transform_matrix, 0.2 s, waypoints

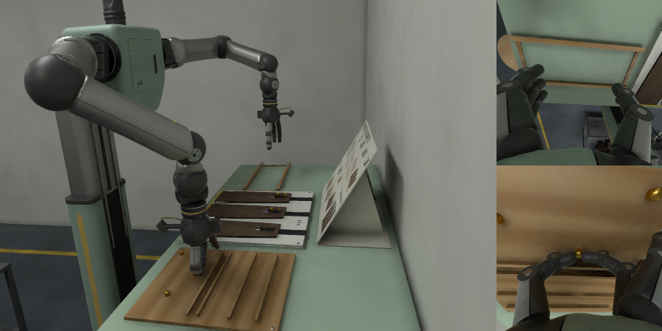R 395 -368 6, 0 3 -100, -14 99 3, 7, tips 0 -14 130, 23 102 129, 0 11 131, -23 99 132. L 456 390 145, 0 -1 -100, -1 -100 1, 105, tips 0 62 145, 23 -60 147, 0 -61 146, -23 -61 146. Base. Camera 718 -1165 505, -22 94 -28, 98 21 -6
right matrix: -0.990 -0.140 0.002 0.395 -0.140 0.990 0.029 -0.368 -0.006 0.028 -1.000 0.006; gripper: 0.007; thumb: 0.000 -0.014 0.130; index: 0.023 0.102 0.129; middle: 0.000 0.011 0.131; ring: -0.023 0.099 0.132
left matrix: 1.000 -0.009 -0.002 0.456 -0.009 -1.000 -0.012 0.390 -0.002 0.012 -1.000 0.145; gripper: 0.105; thumb: 0.000 0.062 0.145; index: 0.023 -0.060 0.147; middle: 0.000 -0.061 0.146; ring: -0.023 -0.061 0.146
base: 0.000 0.000 0.000

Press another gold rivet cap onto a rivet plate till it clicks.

right gripper: 0.000; thumb: 0.000 -0.014 0.128; index: 0.023 0.101 0.131; middle: 0.000 0.008 0.129; ring: -0.023 0.101 0.130
left gripper: 0.106; thumb: 0.000 0.063 0.145; index: 0.023 -0.061 0.147
